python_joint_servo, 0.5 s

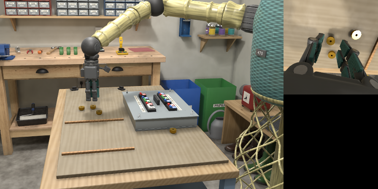R joints 101 45 59 85 -80 -68 -125, 840 -344 79, 0 0 -100, 34 94 0, 44. Torso joints 745. Base. Camera 1054 1020 528, -30 -90 -31, -95 31 2
arm.servo_j([1.756, 0.793, 1.033, 1.475, -1.389, -1.189, -2.181])
arm.gripper.move(0.044)
torso.move(0.745)
base.move(0.000, 0.000, 0.000)

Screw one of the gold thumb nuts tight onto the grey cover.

arm.servo_j([1.709, 0.778, 1.014, 1.457, -1.413, -1.131, -2.249])
